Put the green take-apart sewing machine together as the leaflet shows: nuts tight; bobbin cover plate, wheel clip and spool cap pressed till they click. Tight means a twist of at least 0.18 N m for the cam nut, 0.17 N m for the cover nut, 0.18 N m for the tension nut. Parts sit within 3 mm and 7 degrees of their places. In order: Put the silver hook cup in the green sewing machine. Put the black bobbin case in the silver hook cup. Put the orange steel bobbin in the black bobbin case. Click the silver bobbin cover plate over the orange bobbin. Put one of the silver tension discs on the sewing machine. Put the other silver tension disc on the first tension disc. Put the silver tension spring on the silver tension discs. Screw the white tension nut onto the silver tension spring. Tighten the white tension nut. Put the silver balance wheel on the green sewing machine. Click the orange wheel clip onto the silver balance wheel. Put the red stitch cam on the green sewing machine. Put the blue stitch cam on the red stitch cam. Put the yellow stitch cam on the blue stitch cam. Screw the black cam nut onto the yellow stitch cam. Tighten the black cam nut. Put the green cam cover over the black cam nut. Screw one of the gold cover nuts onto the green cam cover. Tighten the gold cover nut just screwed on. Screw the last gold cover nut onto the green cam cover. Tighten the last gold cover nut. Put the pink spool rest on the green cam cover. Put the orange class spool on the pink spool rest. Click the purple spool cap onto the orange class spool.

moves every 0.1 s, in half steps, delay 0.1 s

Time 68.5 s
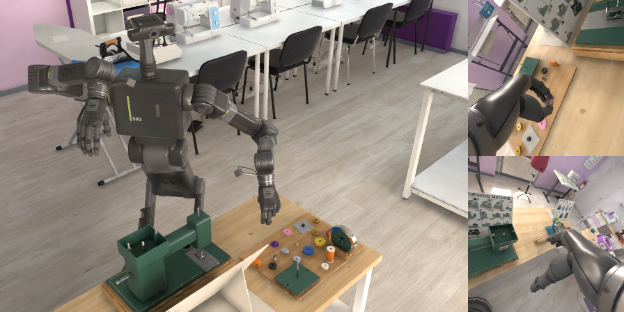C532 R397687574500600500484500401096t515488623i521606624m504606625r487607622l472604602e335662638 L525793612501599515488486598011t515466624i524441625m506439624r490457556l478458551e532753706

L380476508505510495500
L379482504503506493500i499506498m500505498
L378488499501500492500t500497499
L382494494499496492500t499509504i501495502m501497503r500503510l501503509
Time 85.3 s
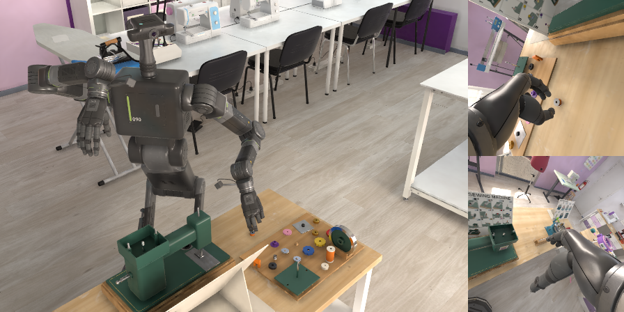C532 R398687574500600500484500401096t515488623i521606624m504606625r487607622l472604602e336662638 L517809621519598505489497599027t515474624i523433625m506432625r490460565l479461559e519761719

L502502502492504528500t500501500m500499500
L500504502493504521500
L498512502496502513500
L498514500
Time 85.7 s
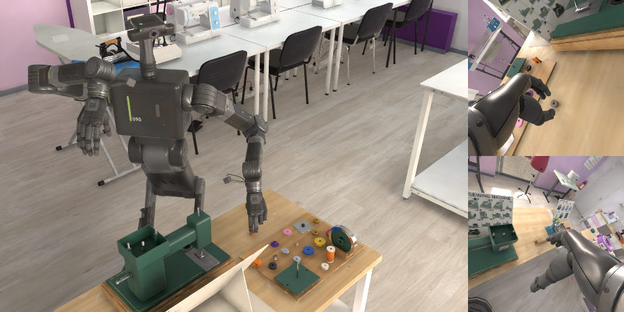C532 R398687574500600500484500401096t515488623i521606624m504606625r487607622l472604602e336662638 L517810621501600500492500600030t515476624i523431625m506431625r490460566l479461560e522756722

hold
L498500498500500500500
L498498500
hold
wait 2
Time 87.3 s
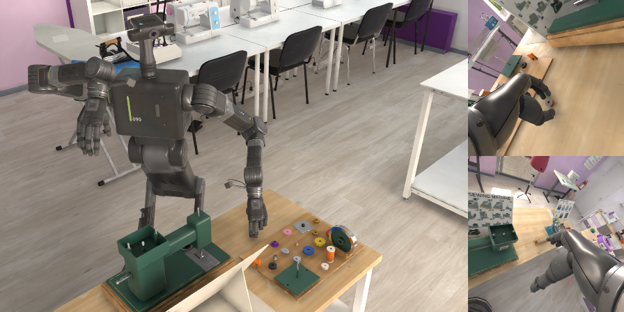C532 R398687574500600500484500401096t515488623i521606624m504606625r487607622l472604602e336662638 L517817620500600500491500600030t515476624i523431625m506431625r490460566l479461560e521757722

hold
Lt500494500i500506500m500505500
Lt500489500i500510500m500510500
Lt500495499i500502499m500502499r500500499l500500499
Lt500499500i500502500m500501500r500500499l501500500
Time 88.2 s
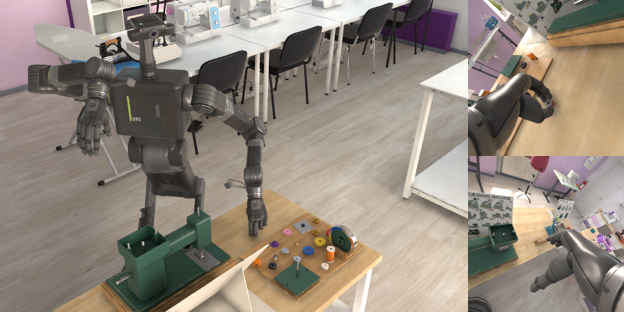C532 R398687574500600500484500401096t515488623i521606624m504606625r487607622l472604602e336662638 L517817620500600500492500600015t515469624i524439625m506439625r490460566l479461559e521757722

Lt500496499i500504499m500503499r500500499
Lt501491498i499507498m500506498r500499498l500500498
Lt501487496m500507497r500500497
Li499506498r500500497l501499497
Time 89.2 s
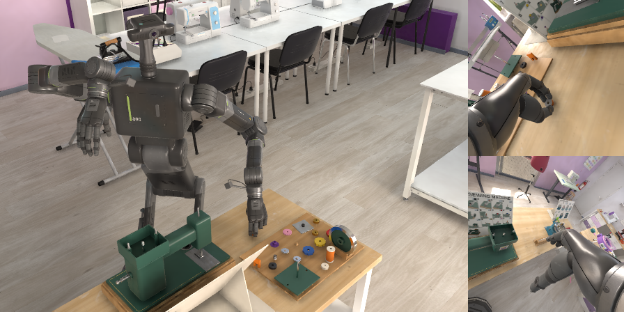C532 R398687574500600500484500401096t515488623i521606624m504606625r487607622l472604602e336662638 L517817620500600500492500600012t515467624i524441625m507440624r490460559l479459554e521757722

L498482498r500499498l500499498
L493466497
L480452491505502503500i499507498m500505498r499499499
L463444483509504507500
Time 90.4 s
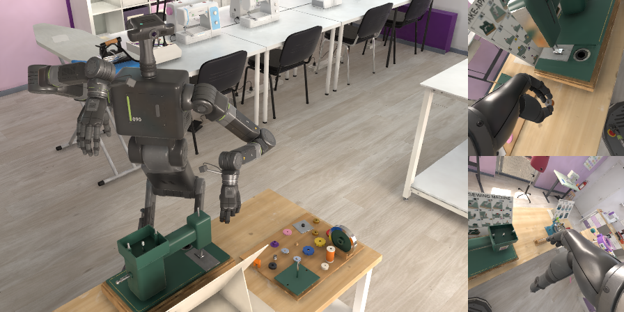C532 R398687574500600500484500401096t515488623i521606624m504606625r487607622l472604602e336662638 L487793613494598516495484599011t515467624i525441625m506441625r490458556l478458552e528760695

L395502460494482477500
L399510451490480475500
L413518445490478473500
L424524439490478473500
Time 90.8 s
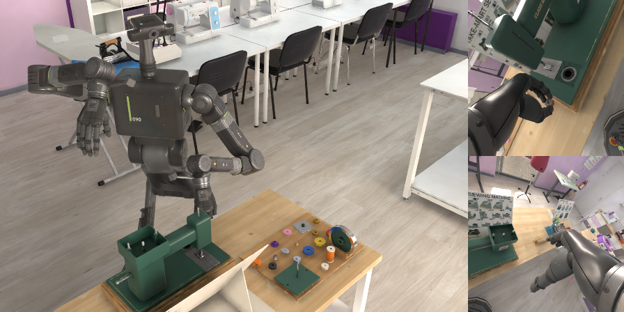C532 R397688574500600500484500401096t515488623i521606624m504606625r487607622l472604602e336662638 L468793605506599513481488598011t515467624i525441625m506441625r490458556l478458552e513771673

L440524440490482477500
L455522446491486483500
L472520460495492491500
L484518474
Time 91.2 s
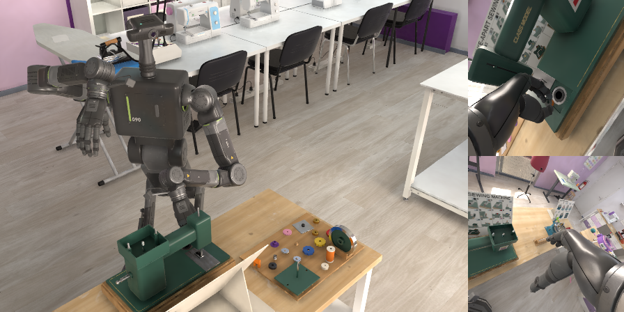C532 R397688574500600500484500401096t515488623i521606624m504606625r487607622l472604602e336662638 L456797593521597509468498595011t515467624i525441625m506441625r490458556l478458552e495776659

L494512489498500498500
L498504498
hold
hold
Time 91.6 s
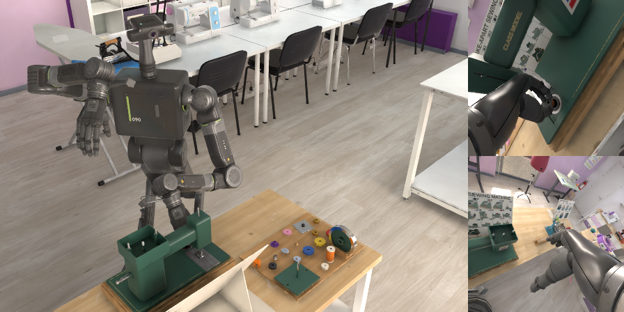C532 R397688574500600500484500401096t515488623i521606624m504606625r487607622l472604602e336662638 L454800589523597508466500594011t515467624i525441625m506441625r490458556l478458552e492776657

Lt502488497i498508497r500499499l500500499
hold
hold
L501498504
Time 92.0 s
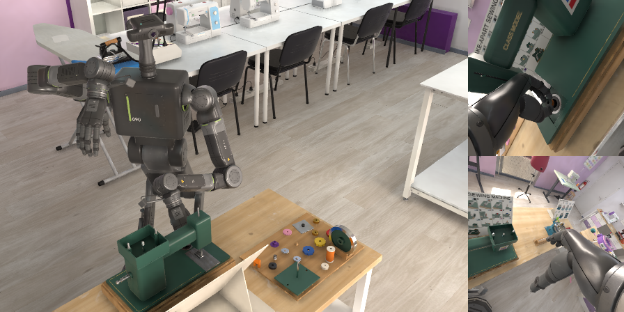C532 R397688574500600500484500401096t515488623i521606624m504606625r487607622l472604602e336662638 L454800589523597508466500594011t515467624i524441625m506441625r490457556l478458551e492776657

hold
hold
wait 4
L500500500
L500504500
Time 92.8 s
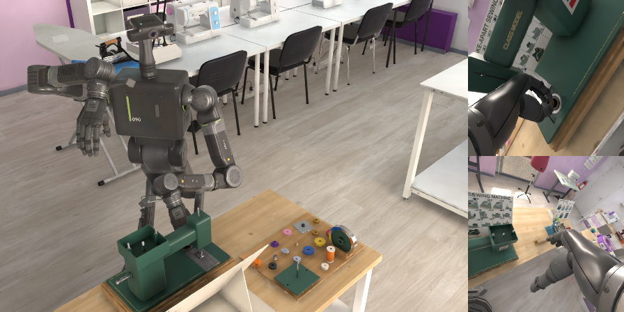C532 R397688574500600500484500401096t515488623i521606624m504606625r487607622l472604602e336662638 L454800589523597508466500594011t515467624i524441625m506441625r490457556l478458551e492776657

L500508500
L500508502
L498506502
L496504503
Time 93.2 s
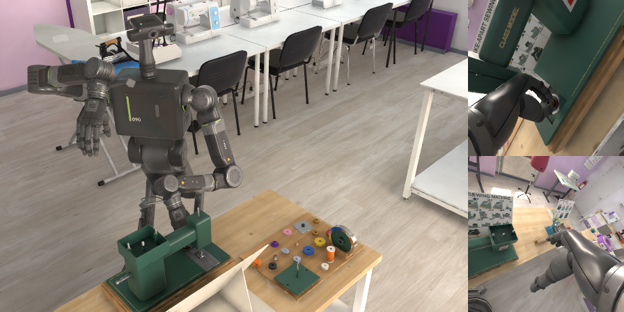C532 R397688574500600500484500401096t515488623i521606624m504606625r487607622l472604602e336662638 L454802589523597508466500594011t515467624i524441625m506441625r490457556l478458551e493776658

L494502501
hold
L498500500499500504500
L502500502495500517500
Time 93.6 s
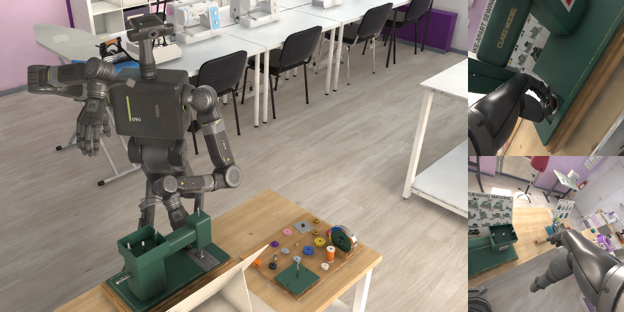C532 R397688574500600500484500401096t515488623i521606624m504606625r487607622l472604602e336662638 L453803589522597508466500594011t515467624i524441625m506441625r490457556l478458551e492777658

L507500505490500528500
L511500506489500532500
L509498507490500528500
L507498503494500515500
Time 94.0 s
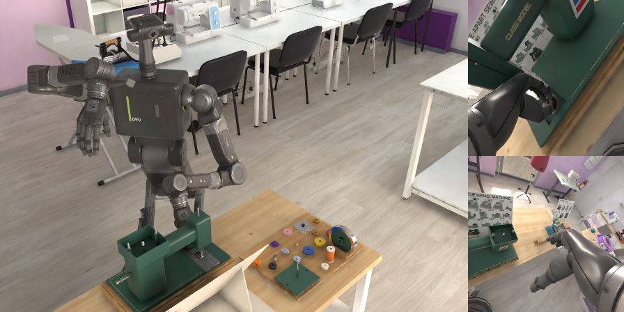C532 R397688574500600500484500401096t515488623i521606624m504606625r487607622l472604602e336662638 L454803589505600502466500594011t515467624i524441625m506441625r490457556l478458551e497777664

hold
L500498500498500500500
L498498502
hold
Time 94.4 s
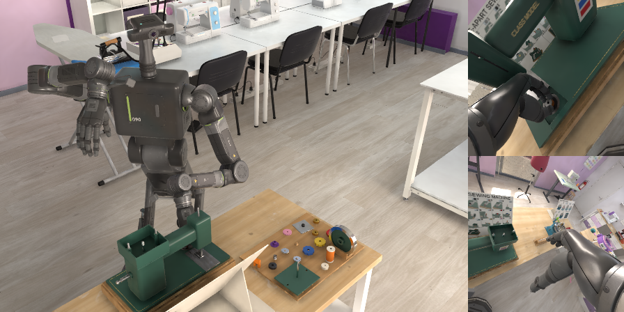C532 R397688574500600500484500401096t515488623i521606624m504606625r487607622l472604602e336662638 L454803589500600500466500594011t515467624i524441625m506441625r490457556l478458551e499777667

hold
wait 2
Lt503487496i498507498m500504499
hold
hold
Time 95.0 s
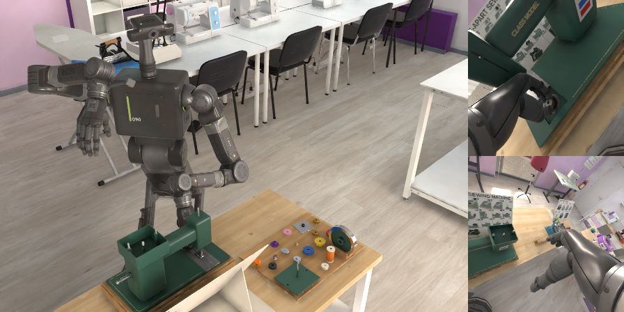C532 R397688574500600500484500401096t515488623i521606624m504606625r487607622l472604602e336662638 L454803589500600500466500594011t515467624i524441625m506441625r490457556l478458551e499777667

Lt501494498i499504499m500502499
Lt499500500i500501500m500500499
Lt499501500i500500499m500499500
Lt499502500i500499500m500498500
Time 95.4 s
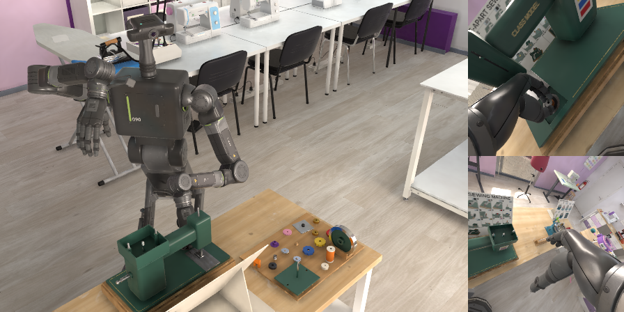C532 R397688574500600500484500401096t515488623i521606624m504606625r487607622l472604602e336662638 L454803589500600500466500594013t515468624i524440626m506440625r490457556l478458551e499777667

Lt500502500i500498500m500498500
Lt500503500i500497500m500497500
Lt500505500i500492500m500493500r500501504l501501503
Lt500504500l500501503
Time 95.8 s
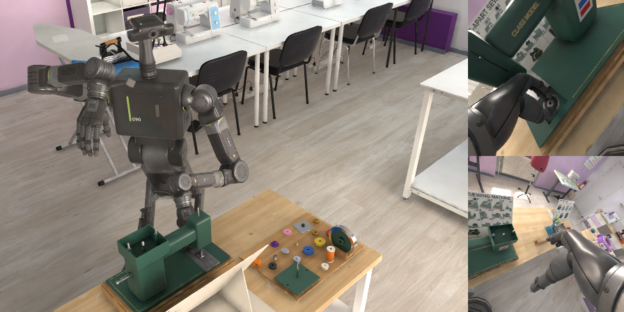C532 R397688574500600500484500401096t515488623i521606624m504606625r487607622l472604602e336662638 L454803589500600500466500594019t515471624i524438625m506437625r490457556l478458551e499777667

Lr500502507l501502506
Li500499500l500501503
Lr500500504
Lr500500502l500500502
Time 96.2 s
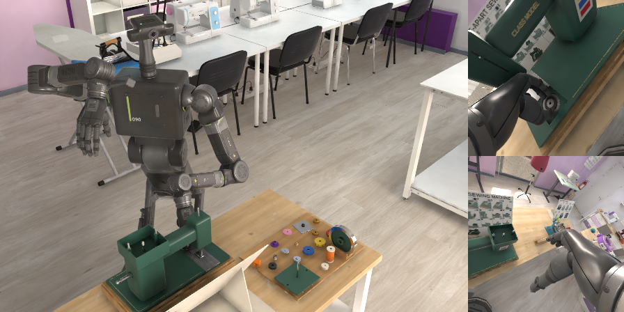C532 R397688574500600500484500401096t515488623i521606624m504606625r487607622l472604602e336662638 L454803589500600500466500594027t515474624i524432625m506432625r490459563l478461556e499777667

Lr500500502
L498496502t500501500
L498494502r500500502l501500502
L498490502r500501501
L500484500
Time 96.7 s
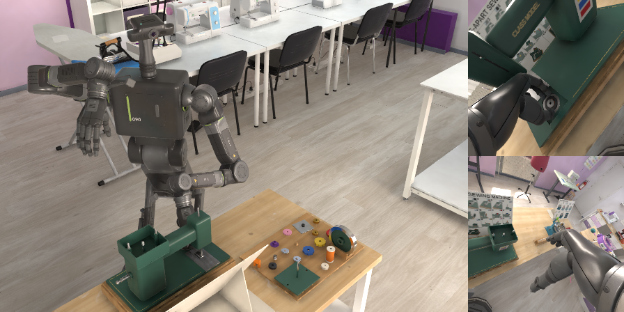C532 R397688574500600500484500401096t515488623i521606624m504606625r487607622l472604602e336662638 L454803589500600500466500594028t515474624i524432625m506432625r490459565l478461559e499777667

L500480500
L498478500
L498478502
L498482502
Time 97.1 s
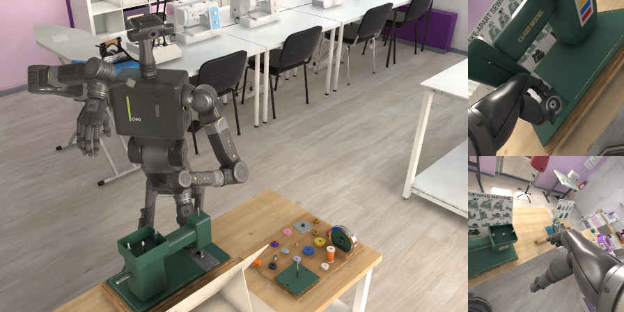C532 R397688574500600500484500401096t515488623i521606624m504606625r487607622l472604602e336662638 L454799589500600500466500594028t515475624i524432625m506432625r490460566l479461559e499777666

hold
L500494502m501499500
hold
hold
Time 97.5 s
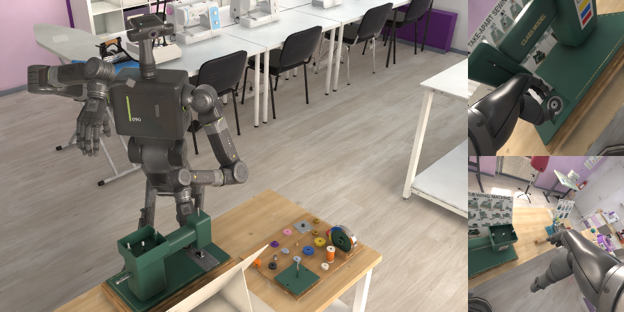C532 R397688574500600500484500401096t515488623i521606624m504606625r487607622l472604602e336662638 L454798589500600500466500594028t515475624i524432625m506432625r490460566l479461559e499777665

hold
L504500516t500499500i500501500m500500501e513496508
L515500532502500500500t501496500i499502500m499502500
L530500548506504501500t501491498i499504499m499504499r500499498l500500498
L546496552512508500500t501486496i499507498m499507497r500500497
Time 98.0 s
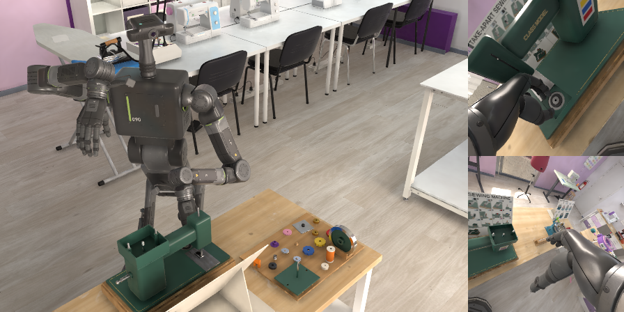C532 R397688574500600500484500401096t515488623i521606624m504606625r487607622l472604602e336662638 L456798593500600501466499594025t515473624i524433625m506433625r490460566l479461559e501776667

L568492550518514501500t500501500i500499500m501500500r500500501l500500501
L590486543522516501500t500500501i500500501m500501500r500500501l500500501
L602482531525518502500t499507503i501498502m500498502r500500502l500500502
L606478520527518502500t500500501i500501500m500501500
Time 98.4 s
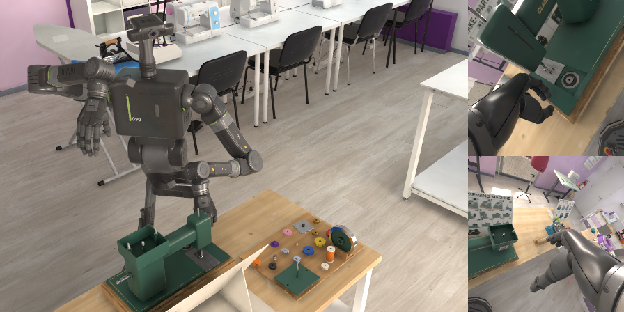C532 R397688574500600500484500401096t515488623i521606624m504606625r487607622l472604602e336662638 L471796602500599513475487596018t515468623i523435625m506436624r490460565l478461559e514771675

L609476512524518500500t500503501i501500500m500499501
L610474507520516501500
L610476507516512502500i500499500
L608478508510508500500
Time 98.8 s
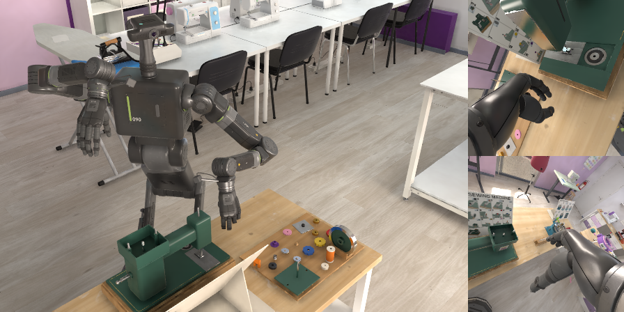C532 R398688574500600500484500401096t515488623i521606624m504606625r487607622l472604602e336662638 L494792605501596529487472595020t515471625i524435625m506435625r490460566l478461560e529759679

L611480509502504500500
L611482511496500501500
L612486515490496500500
L610488519484492498500
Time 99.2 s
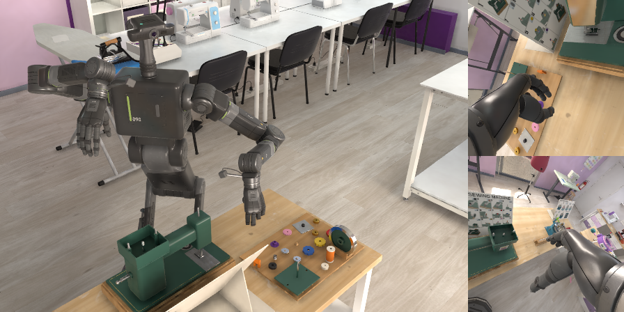C532 R398688574500600500484500401096t515488623i521606624m504606625r487607622l472604602e335662638 L516789607501596529489471595021t515471625i524435625m506435625r490460566l478461560e537750688

L609494526479488497500
L610498532475486498500
L607506538475484498500
L606512544475484498500
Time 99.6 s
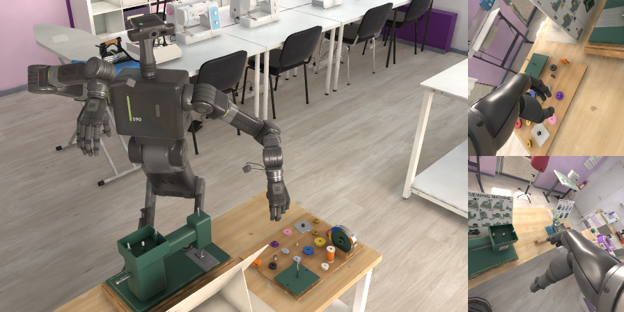C532 R397687574500600500484500401096t515488623i521606624m504606625r487607622l472604602e335662638 L539788612499599515481485597021t515471625i524435625m506435625r490460566l478461560e534752702

L599522550477486497500
L593532554481490497500
L583546554490494498500
L571554552
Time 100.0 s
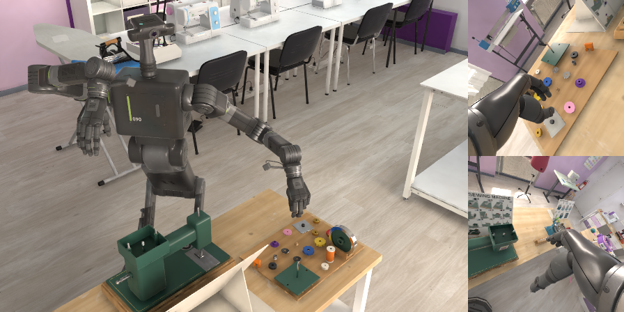C532 R397687574500600500484500401096t515488623i521606624m504606625r487607622l472604602e335662638 L559793621500600500473500596021t515471625i524435625m506435625r490460566l478461560e526755715

L551560541
L533562529
L514552514
L503538506
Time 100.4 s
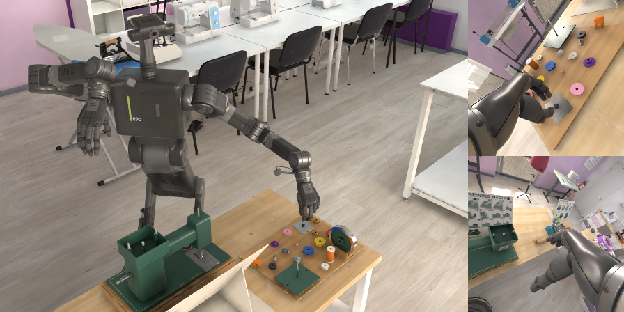C532 R398687574500600500484500401096t515488623i521606624m504606625r487607622l472604602e335662638 L569806629500600500473500596021t515471625i524435625m506435625r490460566l478461560e524756719

L498520500
hold
hold
L498498500
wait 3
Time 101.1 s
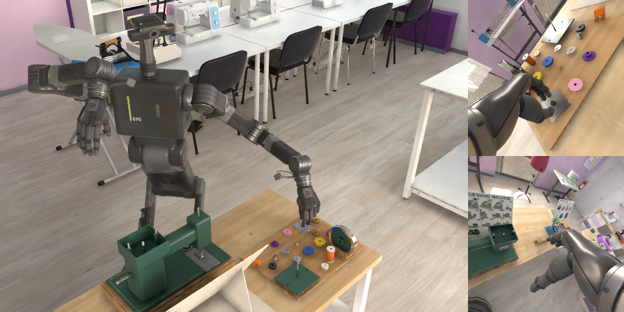C532 R398687574500600500484500401096t515488623i521606624m504606625r487607622l472604602e335662638 L569810629500600500473500596021t515471625i524435625m506435625r490460566l478461560e522758718

L498498498
hold
hold
L498496498
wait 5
L498504500
L496512501
L496516501
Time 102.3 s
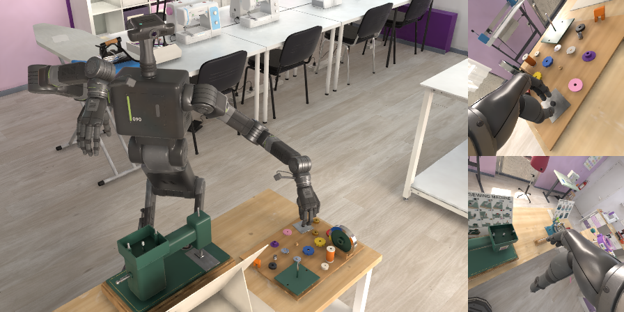C532 R398687574500600500484500401096t515488623i521606624m504606625r487607622l472604602e335662638 L569811629500600500473500596021t515471625i524435625m506435625r490460566l478461560e522758718

L498516498
L498514498
L498510500
L498506500
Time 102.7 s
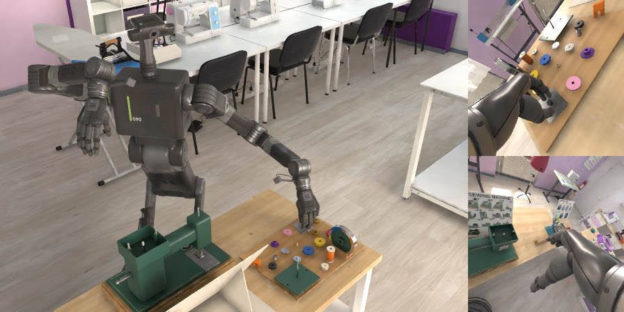C532 R398687574500600500484500401096t515488623i521606624m504606625r487607622l472604602e335662638 L568814629500600500473500596021t515471625i524435625m506435625r490460566l478461560e521759717

hold
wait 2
Lt500496500i500502500m500503500
Lt500494500i500504500m500505500
Li500504500m500505500
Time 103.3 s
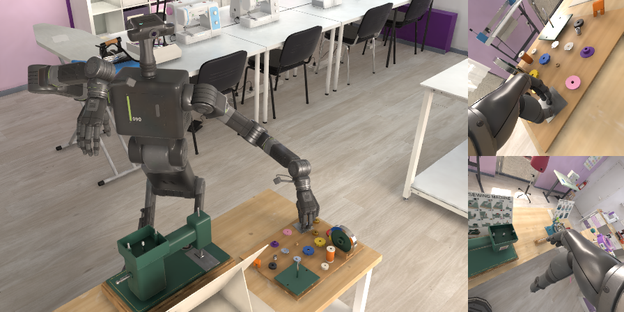C532 R397687574500600500484500401096t515488623i521606624m504606625r487607622l472604602e335662638 L568814629500600500473500596021t515471625i524435625m506435625r490460566l478461560e521759717

Lt500493499i500504500m500505500
Lt500492499i500505500m500505500
Lt500493499m500501499
hold
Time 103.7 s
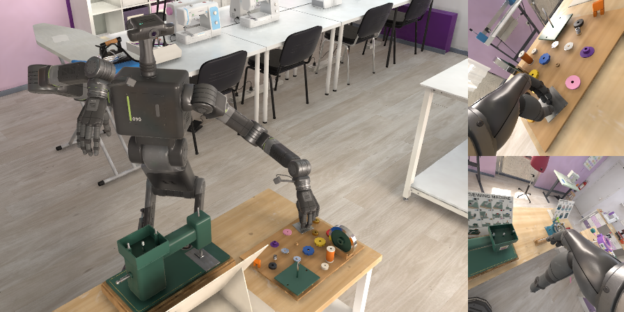C532 R397687574500600500484500401096t515488623i521606624m504606625r487607622l472604602e336662638 L568814629500600500473500596011t515466625i524440625m506441626r490460566l478461560e521759717

Lt500496499m500503499
L498500500t501487496i499506498m500508498r500499498l501500498
Lt502480492i498510496m499512496r500500497
Lt503478491i498511496m499511495l501500497
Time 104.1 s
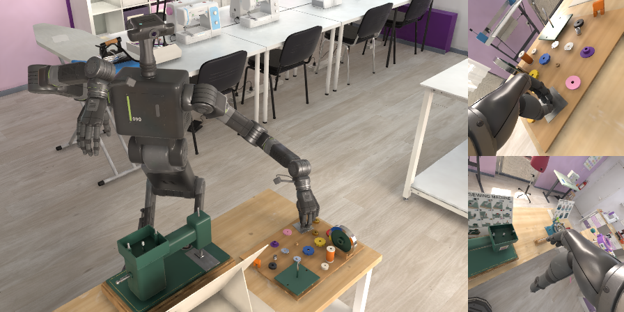C532 R398687574500600500484500401096t515488623i521606624m504606625r487607622l472604602e335662638 L568814629500600500473500596006t515463624i524442625m506443625r490460565l479461559e521759717

Lt503477491i498511496m499511495r500500497
Lt502478491r500500497l501500498
Li497511496l501500498
Lr500500497l500500498
hold
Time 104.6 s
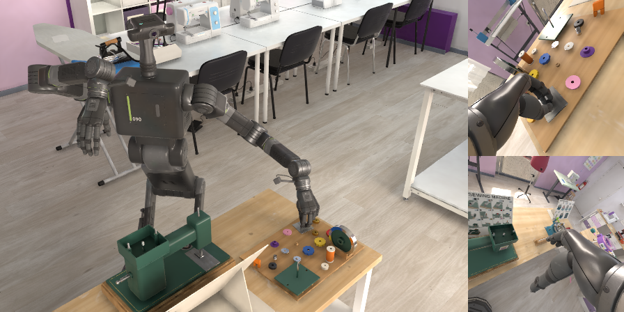C532 R398687574500600500484500401096t515488623i521606624m504606625r487607622l472604602e335662638 L568815629500600500472500596003t515462624i524443625m505445625r490460561l479461555e521759717

L498490498i497512495r500499497l500500498
L498474498
L495454491r500499498l500499498
L487440480502500502500
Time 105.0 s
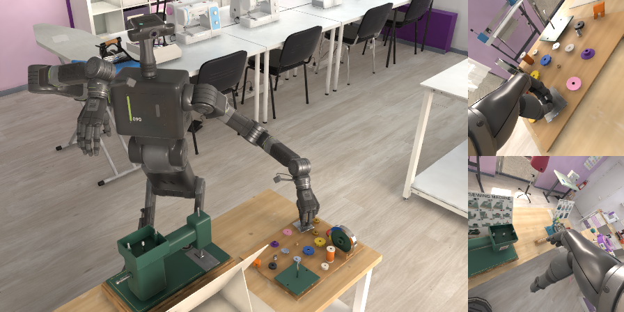C532 R398687574500600500484500401096t515488623i521606624m504606625r487607622l472604602e335662638 L568813629500600500472500596003t515462624i524442625m505445625r490459558l479461553e522759718

L467434469507502507500
L438438463512502512500r499499499l500499499
L414448465515504516500
L400460471517504516500
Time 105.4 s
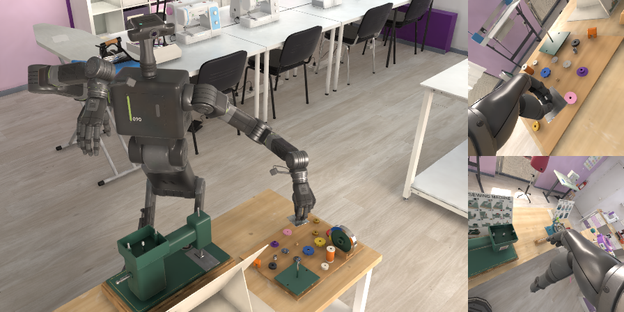C532 R398687574500600500484500401096t515488623i521606624m504606625r487607622l472604602e335662638 L560800623495600505474493596003t515462624i523442625m505445625r490459557l478459552e526756716

L391468476517504518500m501509496r500499499l500499499
L390474483517504518500
L388480485517504516500
L387484487516502514500
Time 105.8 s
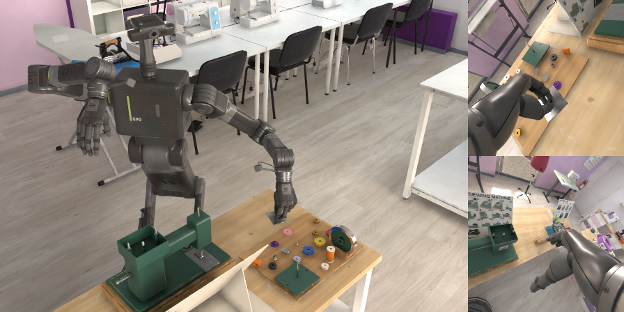C532 R397687574500600500484500401096t515488623i521606624m504606625r487607622l472604602e335662638 L538794619484597517478480595004t516462624i524442625m506445625r490458556l478458551e529754711

L387486487512500510500
L386488485509498507500t500479491r500499500
L384490485507496503500
L384492483502494500500
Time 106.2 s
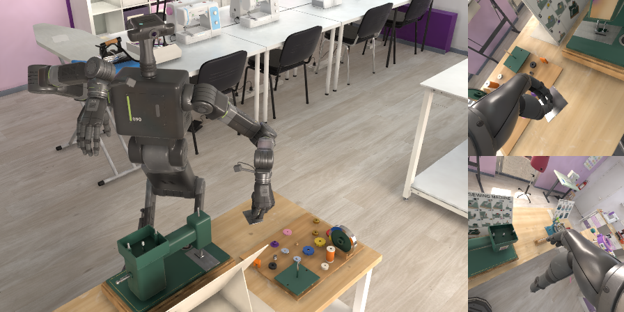C532 R398687574500600500484500401096t515488623i521606624m504606625r487607622l472604602e335662638 L516792617478594525479471593004t516462624i524442625m506445625r490457556l478458551e530756705

L384494481497494494500
L384496480495492491500
L385500475492488487500
L386502471487486484500
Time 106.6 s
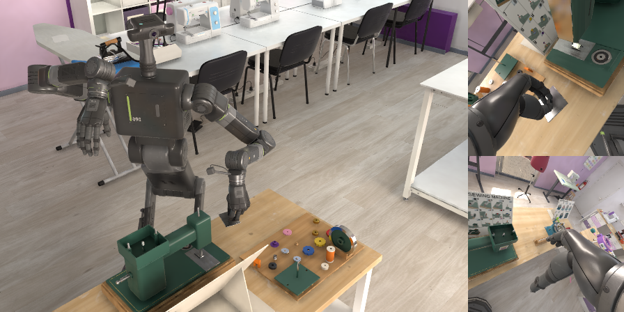C532 R397687574500600500484500401096t515488623i521606624m504606625r487607622l472604602e335662638 L493791613482596522473473592004t516462624i524442625m506445625r490457556l478458551e528760695

L387504465485486480500
L391506460485488480500
L393510452483488480500
L403514446483488480500
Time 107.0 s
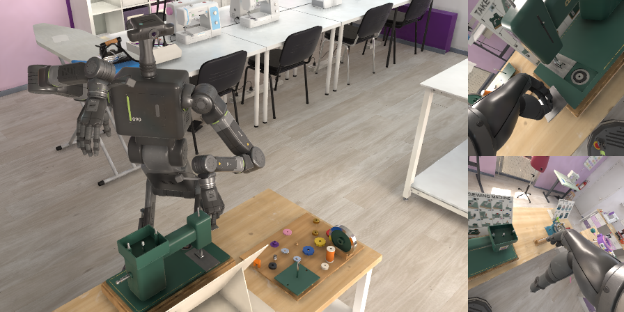C532 R397687574500600500484500401096t515488623i521606624m504606625r487607622l472604602e336662638 L472793605493599511461487591004t516462624i524442625m506445625r490457556l478458551e517770679

L414514442485488482500t499483493i498512495m499507496
L435512443488490486500t499485494i498511496m499506497
L454514452490494489500t499486495i498510497
L475516467495496495500t501484494i497510497m500507497
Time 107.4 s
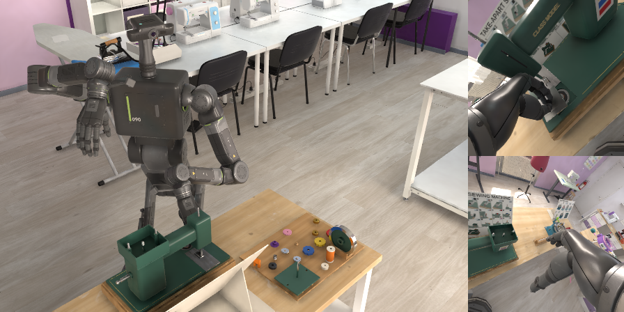C532 R397688574500600500484500401096t515488623i521606624m504606625r487607622l472604602e336662638 L456796593504600501453501589004t514462624i524443625m506444625r490457556l478458551e499776665

L487512482498498498500t502481493i497511496m500509496
Lt503481493
L498500500
hold
